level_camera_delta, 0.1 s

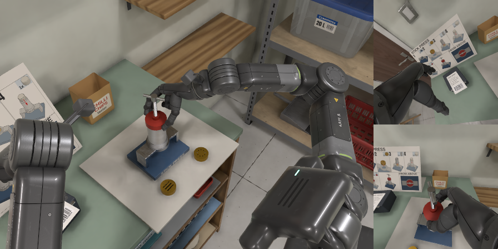R -69 685 610, -45 80 -39, -65 0 76, 53, tips 15 13 124, 24 81 125, 7 81 126, -10 41 61, -21 40 55. L -272 560 337, 0 100 0, 87 0 -49, 96, tips 15 12 123, 21 -106 124, 4 -106 125, -13 -107 122, -28 -104 102. Base. Camera 858, 1 76 65, 100 -2 0

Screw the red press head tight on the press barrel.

R500500499500549500486t501515498i499492499m500490498r500500498l500500499 L500500500 B500500500
